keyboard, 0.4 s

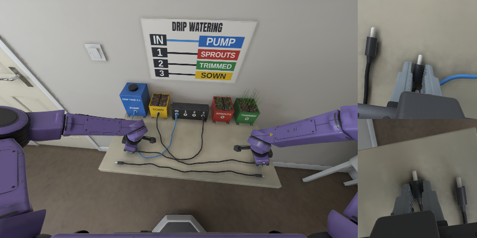R 391 627 267, 37 93 -3, -9 0 -100, 19. L -253 627 335, -38 92 4, 10 0 99, 18. Base. Head 0 49. Camera 644, 0 75 66, 100 0 0

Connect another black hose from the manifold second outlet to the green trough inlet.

R> s1 x19 L> f1 x16
